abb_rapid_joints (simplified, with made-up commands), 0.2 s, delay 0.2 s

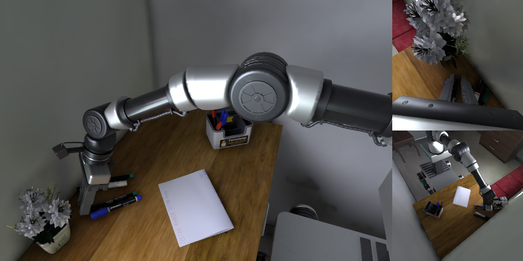R joints -1 78 6 41 13 45 127, 776 107 27, 27 27 -92, 71 -70 0, 22. Torso joints 198. Camera 343 445 670, 26 -73 -64, -94 -34 1
MoveAbsJ [-0.6,78.3,6.0,41.0,13.5,45.2,127.3], v10, fine, tool0;
g_MoveTo 21.6;
Set_torso [198.5];

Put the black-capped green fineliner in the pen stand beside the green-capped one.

MoveAbsJ [-0.9,80.0,6.0,38.9,13.5,45.6,127.2], v50, fine, tool0;
